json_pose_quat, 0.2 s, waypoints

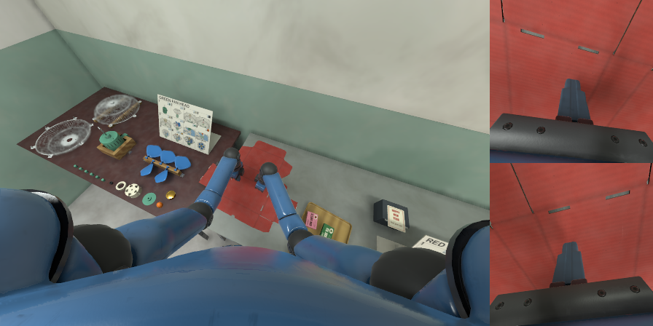R 481 -59 53, 4 8 -100, -90 45 0, 0. L 532 75 57, -4 -9 -99, 95 -32 -1, 0. Base. Camera 100 5 911, 54 4 -84, 7 -100 0
{"right": {"position": [0.481, -0.059, 0.053], "rotation": [0.038, -0.526, 0.849, 0.024], "gripper": 0.000}, "left": {"position": [0.532, 0.075, 0.057], "rotation": [0.025, 0.813, 0.581, -0.044], "gripper": 0.000}, "base": [0.000, 0.000, 0.000]}

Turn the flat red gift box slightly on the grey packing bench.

{"right": {"position": [0.477, -0.051, 0.049], "rotation": [0.041, -0.544, 0.838, 0.027]}, "left": {"position": [0.529, 0.069, 0.050], "rotation": [0.030, 0.835, 0.548, -0.044]}}
